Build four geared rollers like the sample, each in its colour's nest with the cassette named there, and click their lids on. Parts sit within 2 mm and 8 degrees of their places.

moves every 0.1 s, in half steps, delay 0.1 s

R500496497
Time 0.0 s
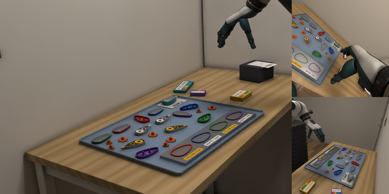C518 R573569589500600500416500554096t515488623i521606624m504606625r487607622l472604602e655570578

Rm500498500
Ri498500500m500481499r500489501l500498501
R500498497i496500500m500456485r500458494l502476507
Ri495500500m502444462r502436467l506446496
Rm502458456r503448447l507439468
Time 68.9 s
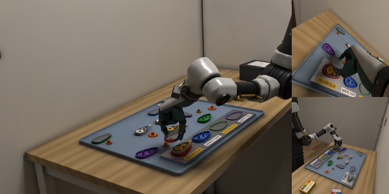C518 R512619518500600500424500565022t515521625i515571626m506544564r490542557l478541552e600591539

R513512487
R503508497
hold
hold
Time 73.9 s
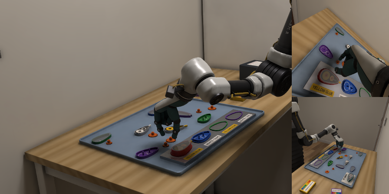C518 R504618529500600500424500565012t515527625i516565626m506543574r490540566l479539559e591587555

R464492588t500502499i500496499
R465496587t500506499i500492498m500500497r500500498l500500498
R468500578t500502500i499500500m499500500r500500501l500500501
R476504561r500500501l500500501
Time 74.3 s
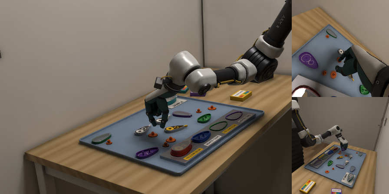C518 R497618547500600500424500565004t515532624i516558625m506544573r490540565l479539558e585578574

R483506543m500500502
R490504521i500502500
R497500506
hold
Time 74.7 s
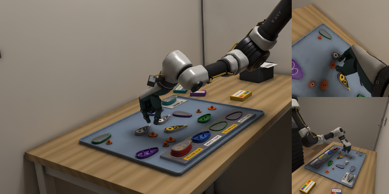C518 R494619555500600500424500565007t515531624i515562625m506544575r490540566l479539560e583574580

hold
hold
R501512499500502500500
R503528497
R503536497
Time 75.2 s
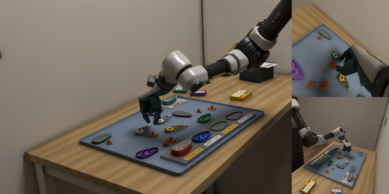C518 R494621555500600500424500566007t515531624i516562625m506544575r490540566l479539560e584576578

R501534499
R501526499
R501518499t500505500i500495500
hold
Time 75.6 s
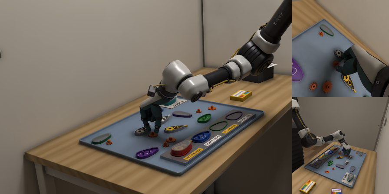C518 R494628554500600500424500565007t515531624i516562625m506544575r490540566l479539560e586578575

R501500499t500505500
Rt500503499i501497499m500500499
R501498499t500506498i501494498m500500497r500500497l500500498
Rt500505498l501500497
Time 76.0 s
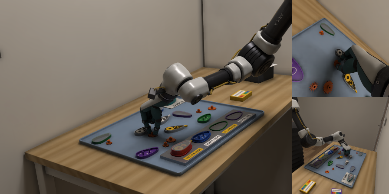C518 R494629554500600500424500566000t515536624i516558625m506544574r490540566l479539560e586578575

Rm500500497r500500497
Rm500500497r500500497l501501497
R501490499m500500497r500500497
R501476499m500500497l500500498
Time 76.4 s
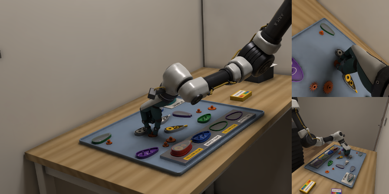C518 R494629554500600500424500566000t515536624i516557625m506544570r490540562l479540556e586578575

R508460494m500500497r500501498l500501498
R524450487
R548452474
R572462461
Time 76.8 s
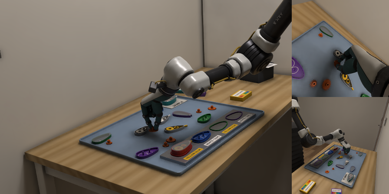C518 R497621553500600500424500566000t515536624i516557625m507544567r491541560l479541554e587577579

R589476453
R597488447
R597498447
R593504448
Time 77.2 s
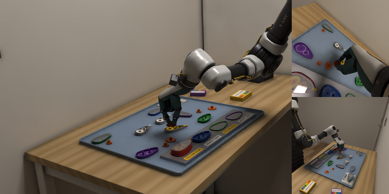C518 R515617543500600500425500566000t515536624i516557625m507544567r491541560l479541554e600584573

R580506455
R562512466
R537514477
R515514490
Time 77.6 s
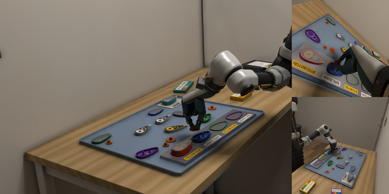C518 R530619535500600500425500566000t515536624i516557625m507544567r491541560l479541554e614590562

R503510497
hold
hold
hold
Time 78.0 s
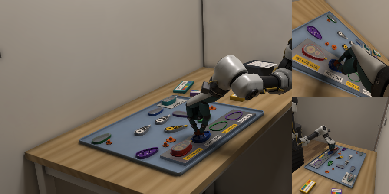C518 R530621535500600500425500566000t515536624i516557625m507544567r491541560l479541554e615590562

hold
R503500497t501505499m500500499r499501499
R501502496
R500504497
R500504497
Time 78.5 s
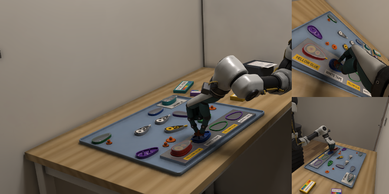C518 R530622534500600500424500566000t515536624i516557625m507544566r490542559l479541554e615590562

R501506499
R501508499
R501508499
R501506499
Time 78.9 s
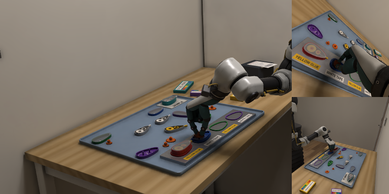C518 R531624534500600500424500566000t516536624i516557625m507544566r490542559l479541554e616590561

R501504499
hold
hold
hold
Rt500502499i500498499
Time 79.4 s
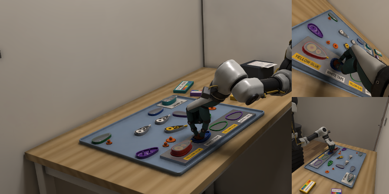C518 R531625534500600500424500566000t516536624i516557625m507544566r490542559l479541554e616590561

Rt499500500i500499500
Rt500498500i500502500
Rt500496500i499504500
Rt500493500i499507500m500500502r500500502l500499501
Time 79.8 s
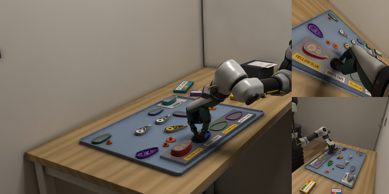C518 R531625534500600500424500566002t515534624i516559625m507544566r490542559l479541554e616590561

Rm500501503r500500503
Rm500501504r500500503l500499502
Ri500502500m500501503r500500503
R500488497l500500502
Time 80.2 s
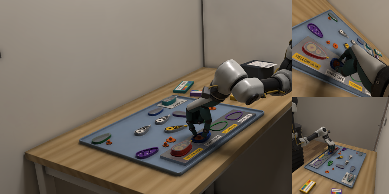C518 R531625534500600500424500566011t515528624i515565625m507545570r490541562l478540556e616590561

R500472497m500500502r500500502
R490464499500498500500r500500502l500500502
R476470502500492500500
R451478505500486500500t500503500i500498500m499499502r500499502l501499502
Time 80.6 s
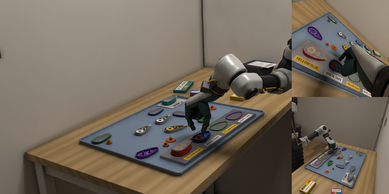C518 R528620535500600500423500564012t515528624i515565625m507545572r490541565l478540558e612590563

R425486508500480500500t501507499i501494499m500499500r500499499l501500500
R405490511500474500500t500502500i500499500m500499502r500499501l501500501
R397494514501470501500t500505499i500495499m500500499r500500499l500500499
R394494514501470501500t499500500i499500500m500500501r500500501l500500501
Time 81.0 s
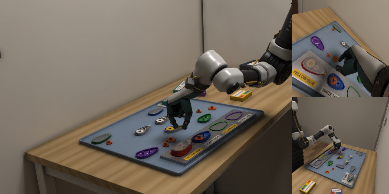C518 R511618537500600500413500550005t516532624i516562625m507544573r490540565l479539558e597584572

R394494514500470500500t500504499i500495499m500500499r500500499l500500499
R393494512499470501500t500499500i500501500m500500501r500500501l501500501
R393496512499470501500t500497501i500502501m500500501
R393498512500470503500
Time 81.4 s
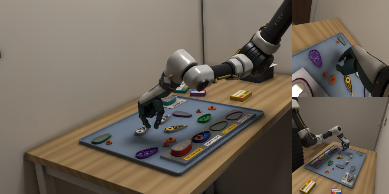C518 R488618540501600500405501531004t515533624i516561625m507544573r490540566l479539559e582577574

R393498512500470503500l500500501
R395500512500470503500
R401502512499472501500
R415504509499476501500
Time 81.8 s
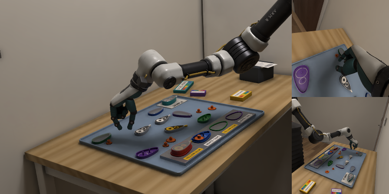C518 R467618544501600500401501510007t515531625i516562626m507544574r490540566l479539560e569571566

R438504506500482503500
R465504502501488501500
hold
R500498497
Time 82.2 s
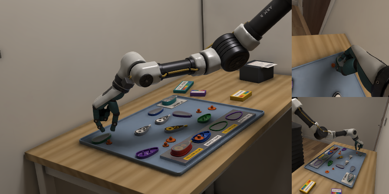C518 R457619545501600500400501501007t515531625i516562626m507544574r490540566l479539560e561568559

hold
hold
R503512500
R504528501
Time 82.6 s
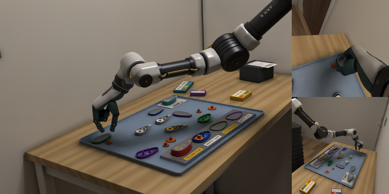C518 R457620545500600500400500501007t515531625i516562626m507544574r490540566l479539560e561568558

R504536501
R503532500
R501524499
R501516499t500506500i500495500
